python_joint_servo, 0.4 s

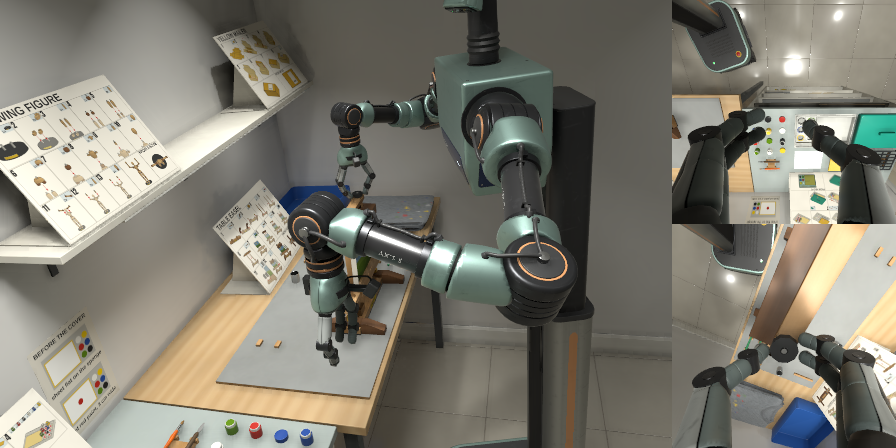R joints -3 62 131 66 -105 25, 359 -360 366, 0 0 -100, 98 21 0, 32, tips 0 -25 146, 12 24 146, -12 24 147. L joints 9 67 116 73 -108 -86, 409 434 417, 0 1 -100, 35 94 1, 41, tips 0 29 145, 12 -29 147, -12 -28 146. Torso joints 931. Base. Camera 329 1182 992, 6 -90 -42, -99 0 -15
right.servo_j([-0.052, 1.088, 2.278, 1.156, -1.831, 0.431])
right.gripper.move(0.032)
right.move_thumb(0.000, -0.025, 0.146)
right.move_index(0.012, 0.024, 0.146)
right.move_middle(-0.012, 0.024, 0.147)
left.servo_j([0.161, 1.172, 2.018, 1.269, -1.885, -1.494])
left.gripper.move(0.041)
left.move_thumb(0.000, 0.029, 0.145)
left.move_index(0.012, -0.029, 0.147)
left.move_middle(-0.012, -0.028, 0.146)
torso.move(0.931)
base.move(0.000, 0.000, 0.000)

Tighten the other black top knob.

right.servo_j([-0.051, 1.093, 2.274, 1.162, -1.829, -0.377])
right.gripper.move(0.023)
right.move_thumb(0.000, -0.019, 0.146)
right.move_index(0.012, 0.020, 0.146)
right.move_middle(-0.012, 0.019, 0.147)
